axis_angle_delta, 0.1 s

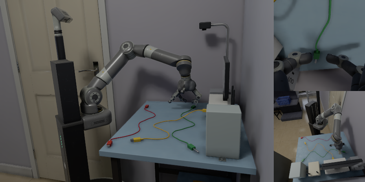R 612 -305 60, 28 17 -94, -49 87 1, 30, tips 0 -28 158, 30 122 159, 0 25 160, -30 122 159. Camera -352 -1401 505, 46 86 -24, 87 -48 -6

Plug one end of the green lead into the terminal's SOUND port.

position: 1.1 0.1 0.0; rotation: 0.23 -0.15 0.96 13.0; thumb: 0.0 0.0 0.0; index: 0.0 0.3 -0.3; middle: 0.0 0.0 0.0; ring: 0.0 0.4 -0.4
